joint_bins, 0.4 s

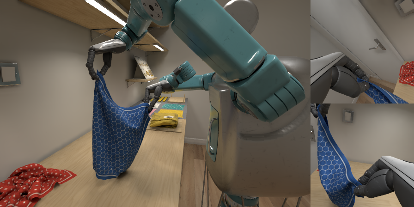R joints 88 19 -71 140 41 -112 128, 405 7 1062, 22 49 -84, 95 -31 7, 0, tips 15 39 126, 20 51 126, 3 49 126. L joints 143 11 -113 86 88 -108 115, 541 152 1193, 14 20 -97, -53 -81 -25, 0, tips 15 -42 123, 21 -55 125, 4 -52 124. Torso joints 269. Base. Camera 251 617 1220, 19 -96 -22, -98 -20 1

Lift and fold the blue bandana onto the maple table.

193 117 114 115 212 124 169 0 128 128 128 128 128 128 128 128 128 136 141 117 148 146 143 139 1 128 128 128 128 128 128 128 128 128 128 128 128 128
